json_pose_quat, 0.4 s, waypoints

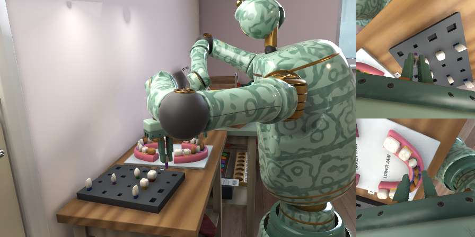R 380 -56 82, 0 1 -100, -84 -54 -1, 26. L 434 224 102, 0 0 -100, 75 67 0, 10. Base. Camera 191 987 432, 25 -93 -26, -97 -24 -5
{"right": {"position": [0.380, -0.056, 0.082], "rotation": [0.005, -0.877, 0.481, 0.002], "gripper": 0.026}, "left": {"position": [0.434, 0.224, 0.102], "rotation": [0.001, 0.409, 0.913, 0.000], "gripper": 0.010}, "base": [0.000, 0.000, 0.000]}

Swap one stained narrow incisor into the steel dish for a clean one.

{"right": {"position": [0.378, -0.057, 0.050], "rotation": [-0.001, -0.876, 0.483, 0.000]}, "left": {"rotation": [0.001, 0.407, 0.913, 0.001], "gripper": 0.000}}
